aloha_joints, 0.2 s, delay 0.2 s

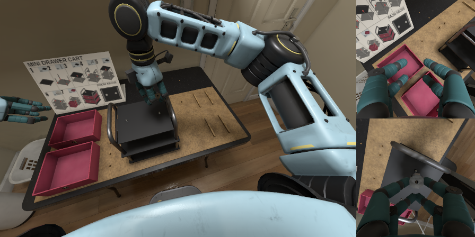R joints 101 13 -79 89 101 -103 -133, 424 17 309, 0 0 -100, -85 -53 0, 21, tips 19 -17 131, 19 20 131, -19 5 130, -19 -5 130. L joints 124 97 -110 108 104 -72 66, 469 409 278, 47 -33 -82, -58 -82 0, 30, tips 19 22 131, 19 -24 131, -19 -23 131, -19 22 131. Torso joints 651. Base. Camera 124 -12 600, 56 -11 -82, -19 -98 0
[2.165, 1.699, -1.927, 1.888, 1.816, -1.251, 1.149, 0.27, 0.019, 0.022, 0.131, 0.019, -0.024, 0.131, -0.019, -0.023, 0.131, -0.019, 0.022, 0.131, 1.759, 0.221, -1.379, 1.558, 1.757, -1.802, -2.317, 0.19, 0.019, -0.017, 0.131, 0.019, 0.020, 0.131, -0.019, 0.005, 0.130, -0.019, -0.005, 0.130, 0.651, 0.000, 0.000, 0.000]

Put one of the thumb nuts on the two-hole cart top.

[2.165, 1.699, -1.927, 1.888, 1.816, -1.251, 1.149, 0.27, 0.019, 0.023, 0.131, 0.019, -0.023, 0.132, -0.019, -0.024, 0.131, -0.019, 0.023, 0.131, 1.732, 0.202, -1.377, 1.591, 1.738, -1.792, -2.462, 0.06, 0.019, -0.005, 0.126, 0.019, 0.000, 0.123, -0.019, -0.012, 0.121, -0.019, 0.012, 0.121, 0.651, 0.000, 0.000, 0.000]
